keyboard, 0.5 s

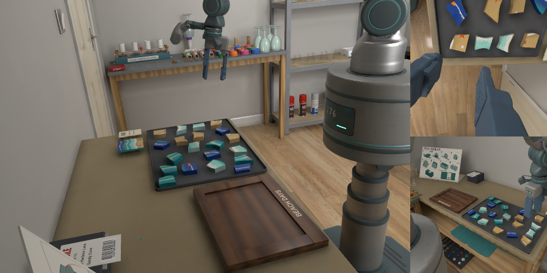R -16 308 1269, -20 98 2, -98 -20 3, 48. Base. Camera 515, -3 40 92, 100 8 0

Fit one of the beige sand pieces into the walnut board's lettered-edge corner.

> f45
